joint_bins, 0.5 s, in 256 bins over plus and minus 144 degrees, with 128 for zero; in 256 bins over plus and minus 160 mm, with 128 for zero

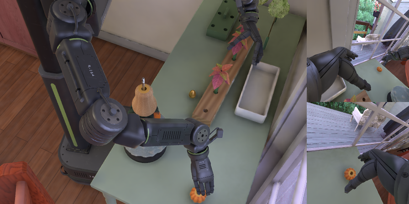R joints 69 60 -102 88 -135 61 -60, 523 -410 139, 8 19 -98, 38 -91 -15, 81, tips 13 -11 103, 18 89 104, 3 90 105, -11 90 102, -24 88 86. L joints 69 25 -76 68 121 -43 6, 589 -32 327, -42 -69 -59, -86 51 2, 81, tips 12 11 103, 18 -88 105, 3 -90 105, -11 -90 102, -24 -88 86. Torso joints 809. Base. Camera 429 -873 1179, -10 57 -82, 98 18 0

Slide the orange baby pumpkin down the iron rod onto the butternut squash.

125 123 123 121 123 126 128 255 128 128 128 128 128 128 128 128 128 128 128 128 128 128 128 128 128 128 128 128 128 128 255 128 128 128 128 128 128 128 128 128 128 128 128 128 128 128 128 128 128 128
